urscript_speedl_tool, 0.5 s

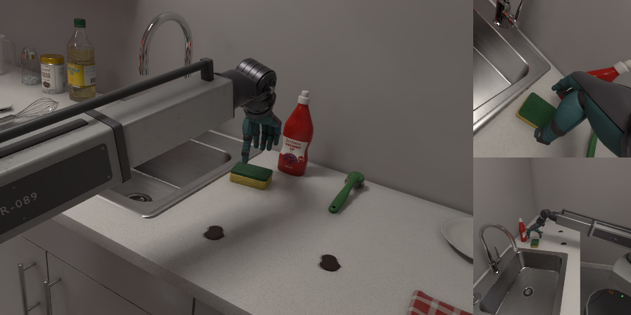R 84 394 944, 0 100 -1, 36 1 93, 86, tips 15 -3 122, 21 98 121, 4 98 123, -12 99 120, -28 97 101. Camera 1387, 5 40 91, 99 -11 0

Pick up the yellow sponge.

speedl(in_tool([-0.001, 0.007, 0.064, 0.00, 0.00, 0.00]), a=5)
rq_move(20)
set_thumb([0.000, 0.000, 0.000])
set_index([0.000, 0.000, 0.000])
set_middle([0.000, 0.000, 0.000])
set_ring([0.000, 0.000, 0.000])
set_little([0.000, 0.000, 0.000])
